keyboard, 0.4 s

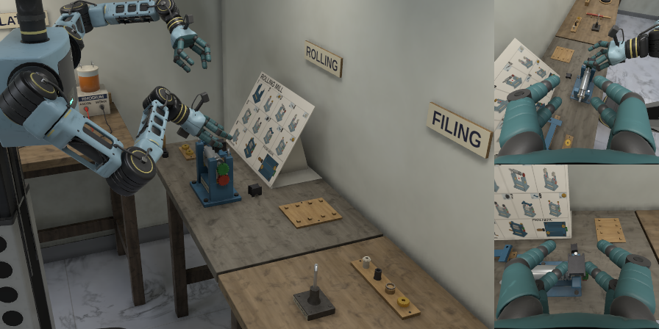R -82 660 1552, 75 60 28, 36 0 -93, 57, tips 19 -37 131, 19 37 131, -19 18 130, -19 -19 130. L -158 492 1752, 47 64 -61, -79 0 -61, 47, tips 19 32 131, 19 -31 131, -19 -31 131, -19 31 131. Base. Camera 1681, 0 44 90, 100 0 0

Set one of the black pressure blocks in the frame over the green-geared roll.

R> d1 f20 w1 k1 L> x1
